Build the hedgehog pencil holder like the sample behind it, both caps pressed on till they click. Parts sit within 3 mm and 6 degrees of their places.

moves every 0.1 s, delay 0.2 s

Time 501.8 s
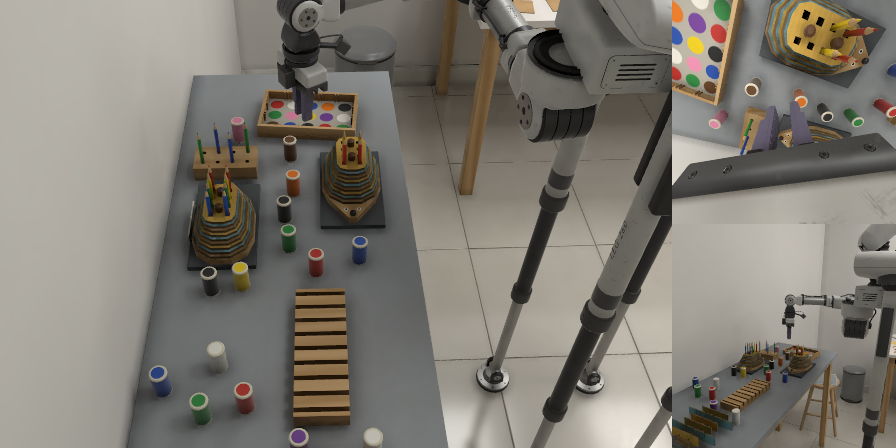C547 R478719533500600500549500413017e561661566

R461507512500519500500e469503487
R461506512500519500500
R464506511501517500500
R468506511501515501500
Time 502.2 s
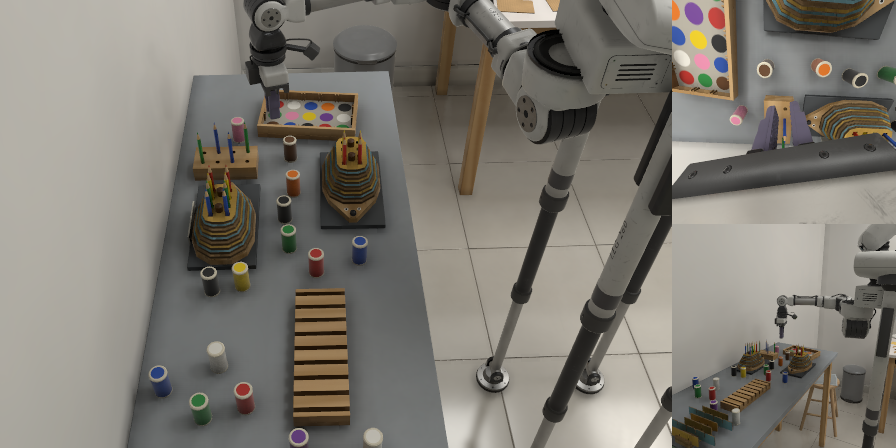C547 R463721538500600500524499403017e548662561

R476509508501512501500
R485513505500508500500
R493513502
R497508501
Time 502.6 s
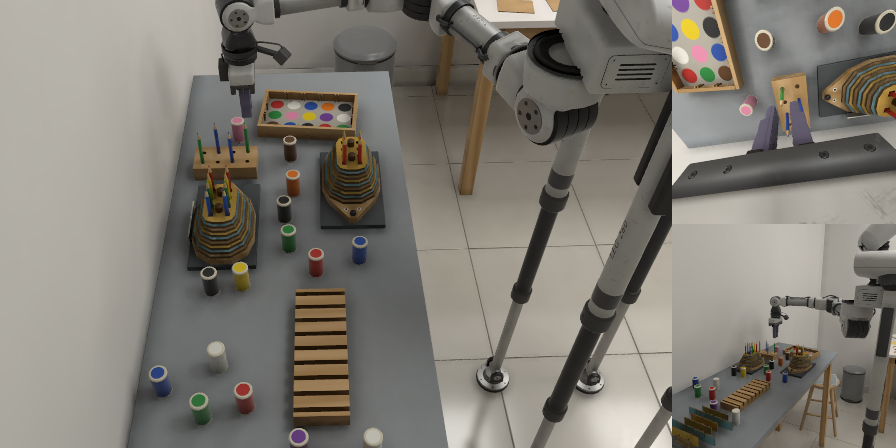C547 R451724542500600500505500400017e540666557

hold
hold
hold
R501507501500501501500
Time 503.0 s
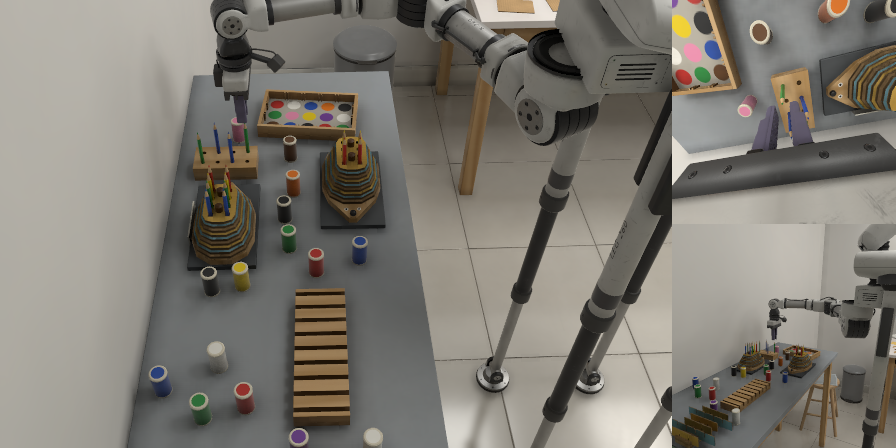C547 R450727542501600500503500400017e539667557

R501515502500501502500e503504503
R501522501
R501523500
R500521499
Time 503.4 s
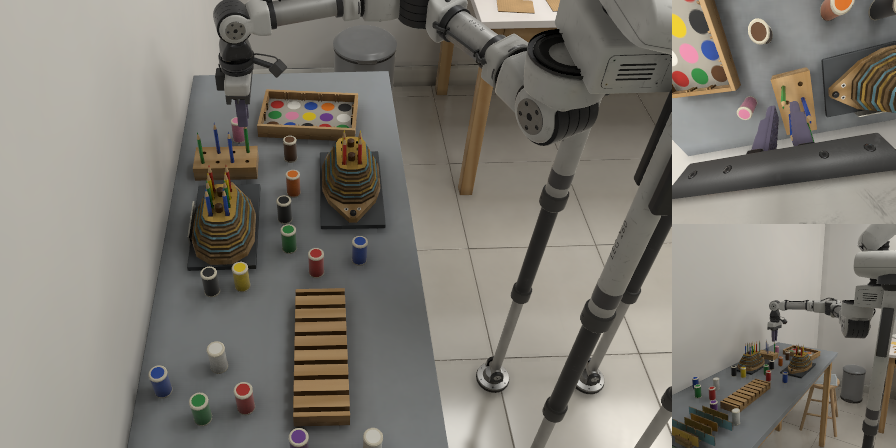C547 R450732543499600500502500400017e540669557

R500516500
R500510500
hold
hold
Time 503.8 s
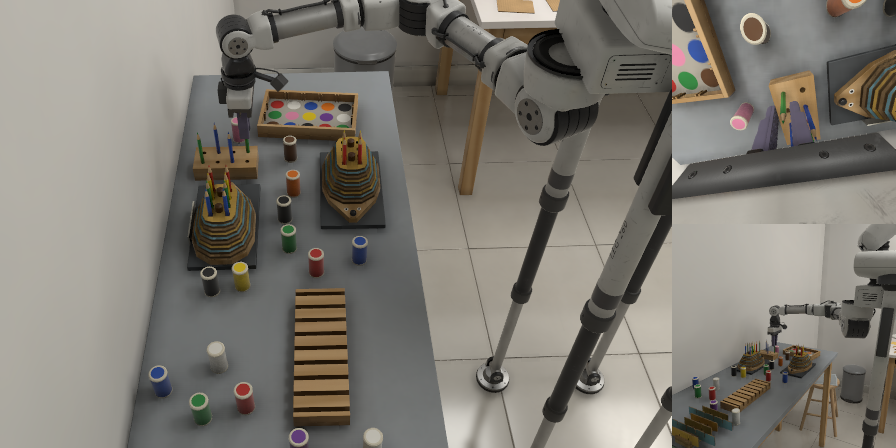C547 R450739543499600500502500400017e540673558

R500499500500500500490
R500500500
hold
hold
hold
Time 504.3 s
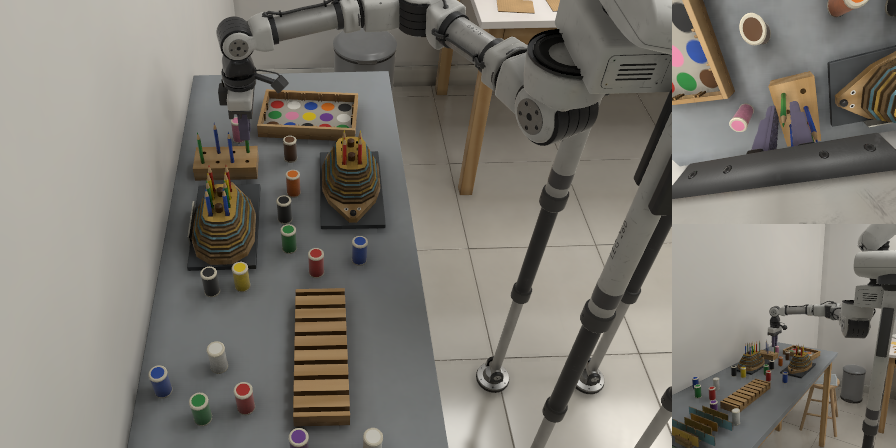C547 R450739543499600500502500400008e540673558

hold
R500490500500500500497
R500480500
R500469500e500482499
R502466499500499500508e501479499
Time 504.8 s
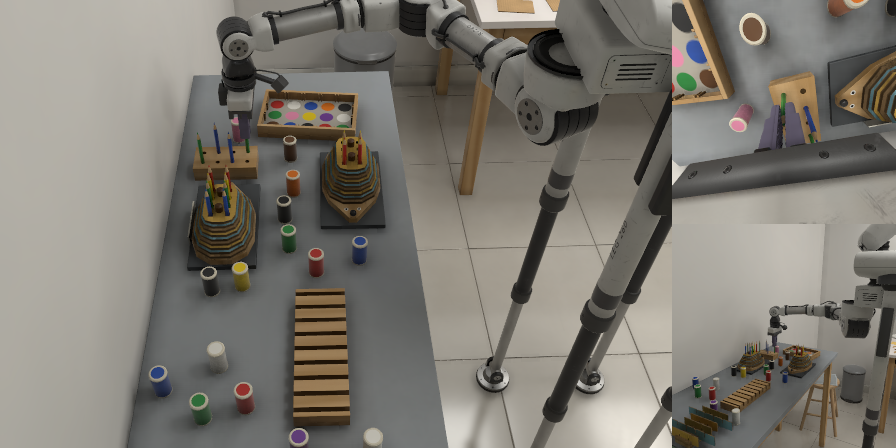C547 R450737543499600500502500400006e540671558

R511468497500493500500
R522476494500487500500
R530484492500483499500
R533488491500482499500
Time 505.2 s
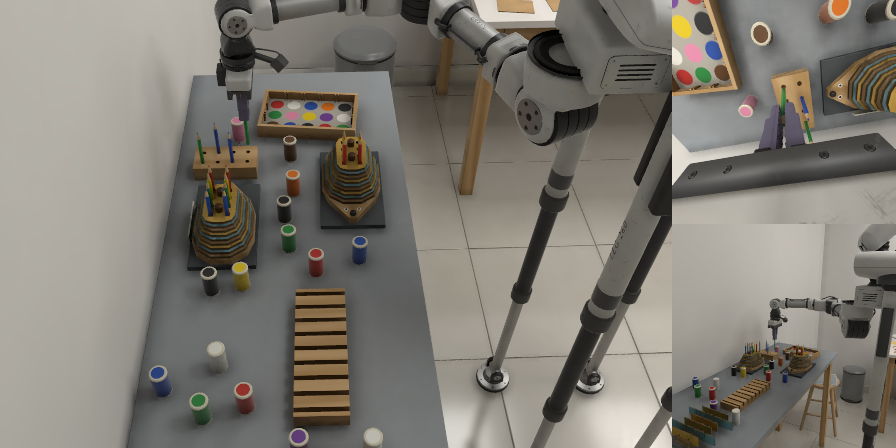C547 R453724542498600500508500400006e544664559

R534491490500481499500e527492512
R534492490500481499500
R534492490500481499500
R534492490499481499500
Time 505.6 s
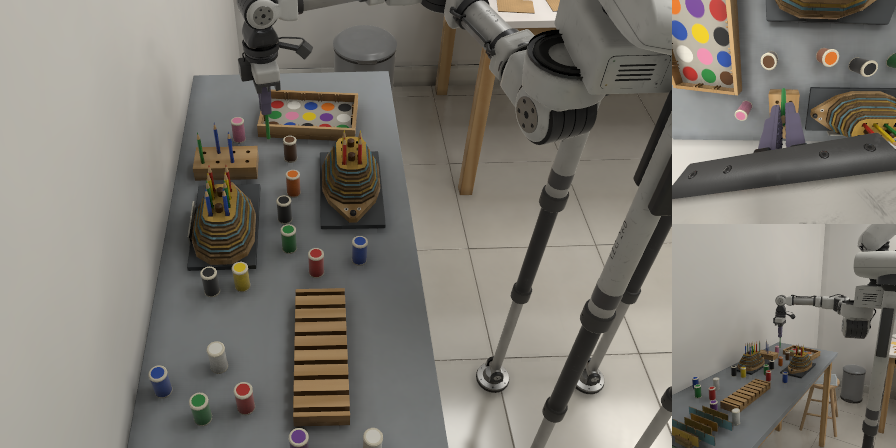C547 R466720538499600500533501406006e555661564

R534491490499481499500e526496508
R534491490500480500500e527494507
R534491491500481500500
R534491491500481499500
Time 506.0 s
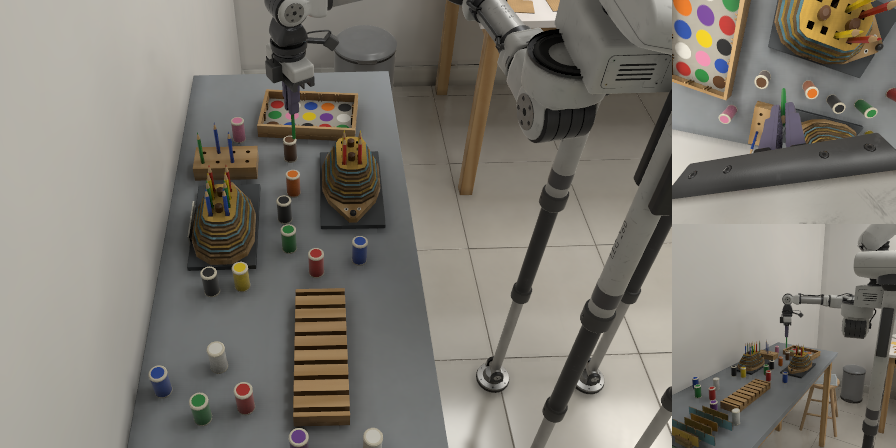C547 R480716534499600500557500418006e566660567

R534492491500481499500
R533493490500481499500e525498504
R530497491500483499500
R524501493500486499500
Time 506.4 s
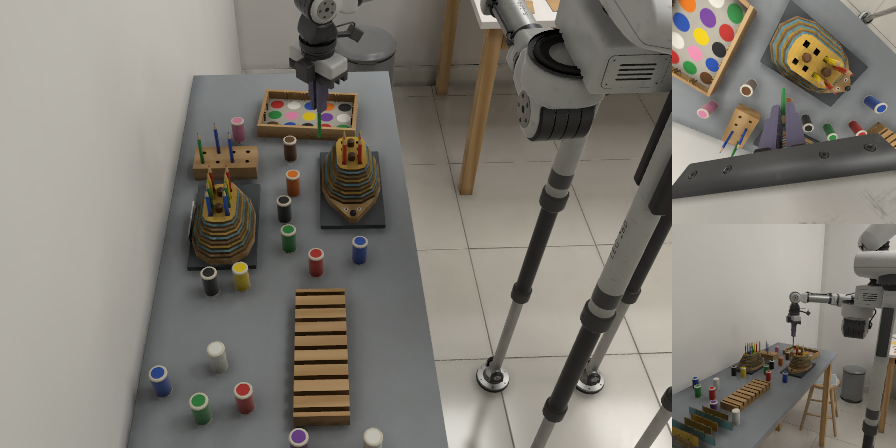C547 R494713530499600500577501436006e577659570

R516510496500491500500
R508515498500495500500
R503512499
hold
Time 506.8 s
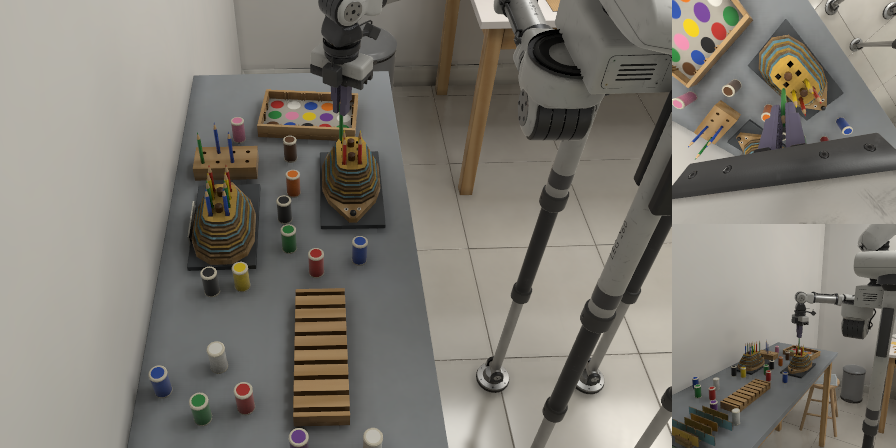C547 R502714528500600500587501451006e582662571

hold
R500500500
hold
R500503500499500500500
R500507501
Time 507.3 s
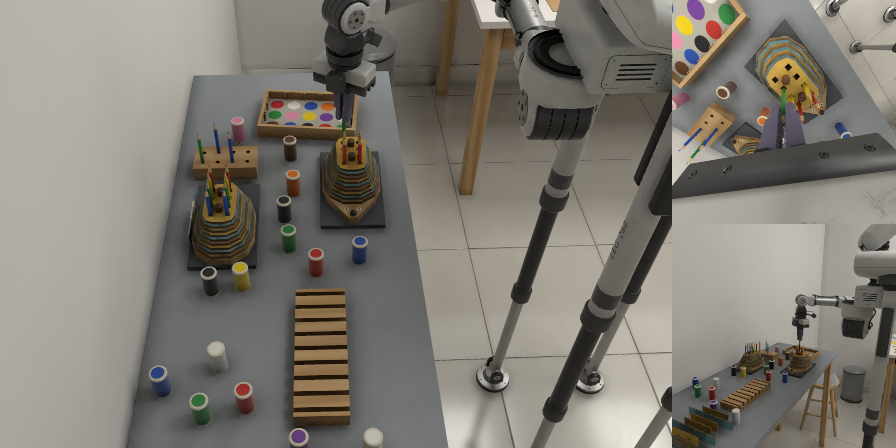C547 R503717528500600500587500451006e582662571

R500511501499500500500
R500513501e502504501
R500515500
R500517500
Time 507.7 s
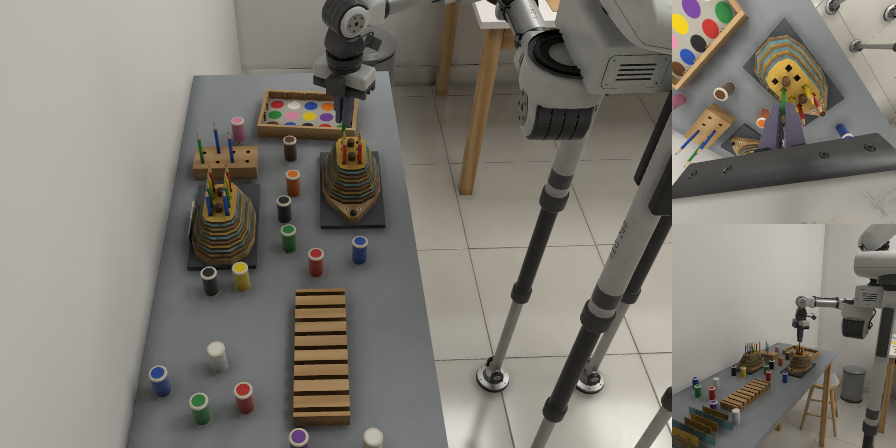C547 R503720528500600499587500451006e583665571

R500519499
R500518500
R500514500
hold
